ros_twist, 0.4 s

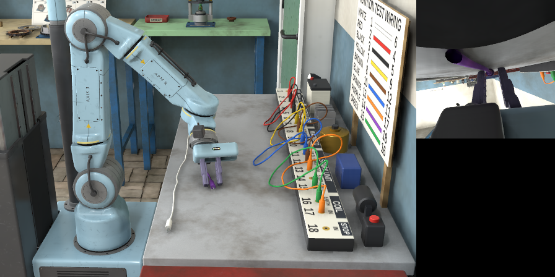R 353 -140 14, 13 -73 -67, 98 18 0, 21. Base. Camera 412 -1302 597, -5 92 -38, 100 4 -1

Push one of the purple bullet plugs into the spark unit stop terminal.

twist: {linear: {x: 0.001, y: -0.001, z: -0.003}, angular: {x: -0.01, y: -0.01, z: 0.02}}
gripper: {position: 0.011}
cmd_vel: {linear: {x: 0.000, y: 0.000}, angular: {z: 0.000}}
